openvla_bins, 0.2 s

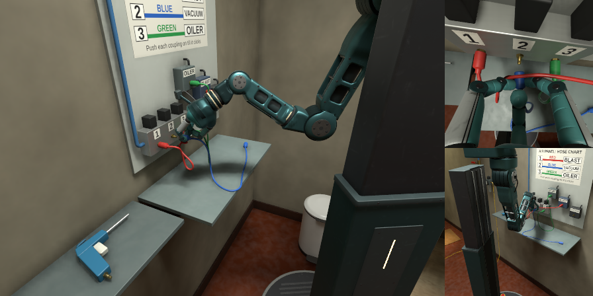R -112 -31 814, -45 63 63, 73 -15 67, 20, tips 0 -14 146, 16 9 152, 18 -11 99. Base. Camera 502, -2 -89 -45

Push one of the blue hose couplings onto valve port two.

128 128 128 128 128 128 8 128 128 128 128 128 128 128 128 128 128 128 128
